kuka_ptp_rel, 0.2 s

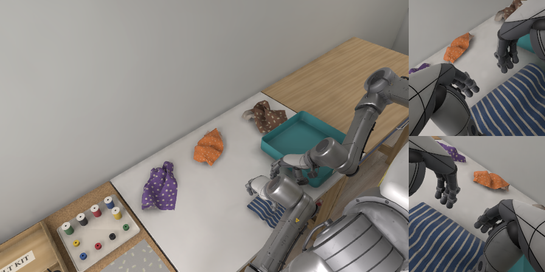R joints 53 48 -105 134 1 -76 113, 426 -75 856, -4 13 -99, 99 15 -2, 82, tips 11 2 134, 25 100 136, 7 100 135, -11 100 132. L joints 15 26 -64 129 -5 -90 70, 423 32 857, -4 -14 -99, -100 9 3, 81, tips 11 -3 134, 25 -100 135, 6 -99 135, -12 -100 132. Torso joints 796. Base. Camera 46 549 1783, 58 -41 -70, -62 -79 -5

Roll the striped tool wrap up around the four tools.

R: PTP_REL {A1 -0.54, A2 0.01, A3 0.25, A4 -0.77, A5 -0.98, A6 1.02, A7 0.35}
R: GRIP(81.3)
L: PTP_REL {A1 -0.10, A2 0.59, A3 -0.45, A4 -0.56, A5 -0.79, A6 2.16, A7 0.99}
L: GRIP(80.4)
SET_torso({t1 -1.0})
